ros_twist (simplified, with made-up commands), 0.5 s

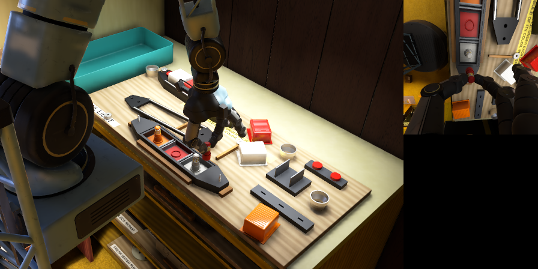R 487 -16 137, 10 0 -100, 99 -12 10, 8, tips 0 -17 174, 30 98 175, 0 15 177, -30 98 176. Base. Camera -221 -559 827, 63 50 -60, 64 -76 4

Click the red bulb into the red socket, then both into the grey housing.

twist: {linear: {x: 0.024, y: 0.193, z: -0.046}, angular: {x: 0.01, y: 0.00, z: -0.59}}
gripper: {position: 0.000}
thumb: {thumb_x: 0.000, thumb_y: 0.000, thumb_z: 0.000}
index: {index_x: 0.000, index_y: 0.000, index_z: 0.000}
middle: {middle_x: 0.000, middle_y: 0.000, middle_z: 0.000}
ring: {ring_x: 0.000, ring_y: 0.000, ring_z: 0.000}
cmd_vel: {linear: {x: 0.000, y: 0.000}, angular: {z: 0.000}}
